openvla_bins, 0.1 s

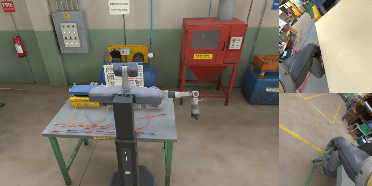R 548 249 1817, 6 86 51, -10 51 -86, 9, tips 17 30 106, 18 64 107, 6 43 74, -10 40 66, -22 39 59. L -229 151 2093, 2 85 53, 100 -1 -3, 1, tips 15 -35 105, 18 -57 109, 6 -45 63, -10 -42 56, -22 -42 51. Base. Camera 1232, -3 -86 -51

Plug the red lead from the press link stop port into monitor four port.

128 128 128 128 128 128 24 128 128 128 128 128 128 128 128 128 128 128 128 128 128 128 129 127 129 128 128 128 0 128 128 128 128 128 128 128 128 128 128 128 128 128 128 128 128 128 128
